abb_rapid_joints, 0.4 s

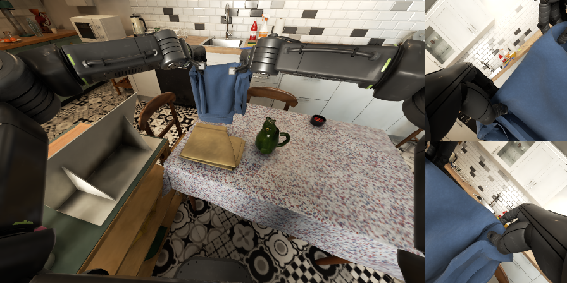R joints 118 29 -109 91 46 -53 77, 684 -79 339, 54 1 -84, 83 12 54, 0, tips 21 46 99, 17 62 105, 2 43 108, -11 44 102, -23 45 92. L joints 114 31 -105 84 55 -37 62, 701 67 341, 51 -17 -84, -80 26 -54, 3, tips 12 -24 103, 18 -40 105, 3 -40 106, -11 -40 103, -23 -40 92. Torso joints 665. Base. Head 3 46. Camera 136 4 536, 69 4 -72, 5 -100 0
T_ROB_R: MoveAbsJ [117.8,28.9,-108.8,90.9,45.8,-53.0,76.9], vmax, fine, tool0;
T_ROB_R: g_MoveTo 0.0;
T_ROB_R: Set_thumb [21.2,45.5,99.2];
T_ROB_R: Set_index [16.9,62.0,104.8];
T_ROB_R: Set_middle [2.2,43.5,108.1];
T_ROB_R: Set_ring [-11.0,44.1,101.8];
T_ROB_R: Set_little [-23.4,45.4,91.7];
T_ROB_L: MoveAbsJ [113.9,30.7,-105.1,83.9,55.2,-37.3,61.6], vmax, fine, tool0;
T_ROB_L: g_MoveTo 3.4;
T_ROB_L: Set_thumb [12.4,-24.1,103.4];
T_ROB_L: Set_index [17.7,-40.2,104.9];
T_ROB_L: Set_middle [2.8,-39.9,106.3];
T_ROB_L: Set_ring [-11.2,-40.0,103.1];
T_ROB_L: Set_little [-22.9,-39.8,92.0];
Set_torso [665.2];
Set_base [0.0,0.0,0.0];
Set_head [3.0,45.9];

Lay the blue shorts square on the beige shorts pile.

T_ROB_R: MoveAbsJ [110.1,23.1,-109.2,77.7,37.3,-47.5,79.4], vmax, fine, tool0;
T_ROB_R: Set_thumb [18.8,67.6,83.1];
T_ROB_R: Set_index [17.3,49.4,102.3];
T_ROB_R: Set_middle [4.7,26.9,98.0];
T_ROB_R: Set_ring [-11.0,43.9,101.7];
T_ROB_R: Set_little [-23.3,45.8,91.7];
T_ROB_L: MoveAbsJ [106.2,23.9,-105.6,66.3,55.0,-24.0,55.3], vmax, fine, tool0;
T_ROB_L: g_MoveTo 0.2;
T_ROB_L: Set_thumb [17.6,-61.3,83.7];
T_ROB_L: Set_index [14.5,-17.2,91.2];
T_ROB_L: Set_middle [4.9,-27.6,98.2];
T_ROB_L: Set_ring [-10.4,-37.7,102.5];
T_ROB_L: Set_little [-22.7,-40.0,91.9];
Set_base [0.0,-0.2,0.0];
